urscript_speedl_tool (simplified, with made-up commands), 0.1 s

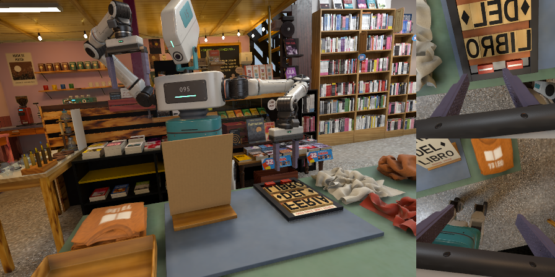R -295 -60 861, 0 100 0, -98 0 19, 128. L 302 322 862, 0 100 0, -98 0 -21, 70. Base. Camera 423, -2 20 98, 100 8 0

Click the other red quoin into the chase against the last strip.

right: speedl(in_tool([0.000, 0.000, 0.000, 0.00, 0.00, 0.00]), a=5)
right: rq_move(0)
left: speedl(in_tool([-0.001, -0.002, 0.092, 0.00, 0.00, 0.00]), a=5)
left: rq_move(157)
set_base([0.000, 0.000, 0.00])
